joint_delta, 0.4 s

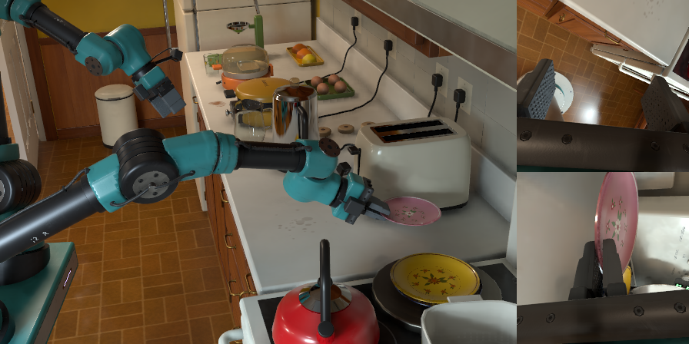R joints -17 64 49 101 -26 -21, 917 13 83, 88 -1 -47, 47 -2 88, 5. L joints -15 -9 134 -35 30 -114, 442 274 254, 54 -14 -83, 39 -83 39, 94. Camera 660 -1279 819, -1 90 -44, 100 -1 -5

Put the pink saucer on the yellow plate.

R510488503502477506495
